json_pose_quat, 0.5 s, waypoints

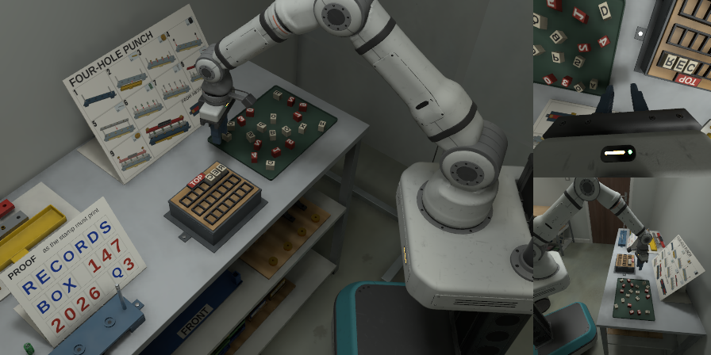R 607 -224 862, 0 0 -100, 30 95 0, 30. Base. Camera 440 863 1948, 3 -66 -75, -100 -5 1
{"arm": {"position": [0.607, -0.224, 0.862], "rotation": [0.001, -0.151, -0.989, -0.002], "gripper": 0.030}, "base": [0.000, 0.000, 0.000]}

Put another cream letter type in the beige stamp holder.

{"arm": {"position": [0.599, -0.313, 0.828], "rotation": [0.000, -0.561, -0.828, 0.003]}}
